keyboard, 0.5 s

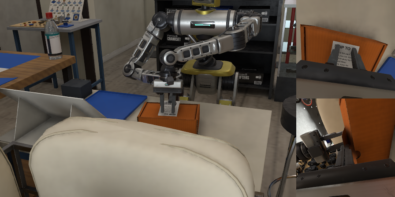R 75 545 1267, -20 10 -97, 3 99 10, 0. L 56 542 1180, -4 99 -16, -98 0 20, 32. Base. Camera 640, -2 38 92, 100 4 0

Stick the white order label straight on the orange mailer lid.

R> z13 L> a1 f9
